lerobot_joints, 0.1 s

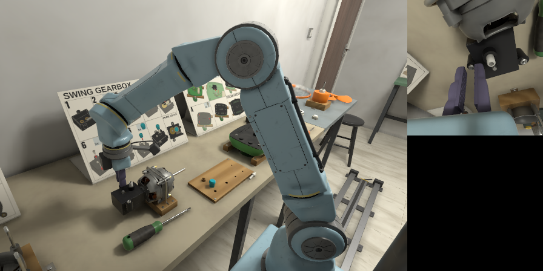R joints -31 25 -4 102 -15 62 -69, 488 226 94, 0 -1 -100, -98 20 0, 13. Torso joints 365. Base. Camera 16 458 509, 57 -67 -47, -73 -68 7
{"j1.pos": -31.1, "j2.pos": 24.5, "j3.pos": -4.2, "j4.pos": 102.4, "j5.pos": -15.0, "j6.pos": 62.4, "j7.pos": -69.1, "grip.pos": 18, "t1.pos": 365.4, "forward.pos": 0.0, "left.pos": 0.0, "turn_left.pos": 0.0}

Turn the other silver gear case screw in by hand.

{"j1.pos": -25.3, "j2.pos": 24.3, "j3.pos": 2.8, "j4.pos": 102.8, "j5.pos": -17.9, "j6.pos": 62.0, "j7.pos": -92.9, "grip.pos": 18, "t1.pos": 365.4, "forward.pos": 0.1, "left.pos": 0.1, "turn_left.pos": 0.0}
